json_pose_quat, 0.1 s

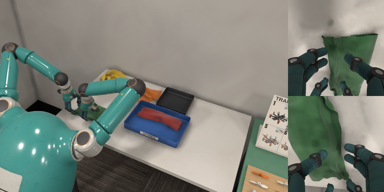R 407 -17 42, 21 11 -97, -97 15 -19, 32, tips 0 -25 146, 12 24 147, -12 23 147. L 415 81 51, 20 -13 -97, 97 -9 21, 31, tips 0 25 146, 12 -24 147, -12 -24 147. Base. Camera -546 -745 1163, 71 29 -64, 42 -91 5
{"right": {"position": [0.407, -0.017, 0.042], "rotation": [0.116, -0.650, 0.751, -0.025], "gripper": 0.032, "thumb": [0.000, -0.025, 0.146], "index": [0.012, 0.024, 0.147], "middle": [-0.012, 0.023, 0.147]}, "left": {"position": [0.415, 0.081, 0.051], "rotation": [0.116, 0.737, 0.665, 0.032], "gripper": 0.031, "thumb": [0.000, 0.025, 0.146], "index": [0.012, -0.024, 0.147], "middle": [-0.012, -0.024, 0.147]}, "base": [0.000, 0.000, 0.000]}

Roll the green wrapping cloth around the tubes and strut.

{"right": {"position": [0.412, -0.018, 0.052], "rotation": [0.099, -0.651, 0.752, -0.021], "gripper": 0.077, "thumb": [0.000, -0.049, 0.145], "index": [0.012, 0.047, 0.147], "middle": [-0.012, 0.048, 0.147]}, "left": {"position": [0.418, 0.089, 0.066], "rotation": [0.103, 0.735, 0.669, 0.028], "gripper": 0.032}}
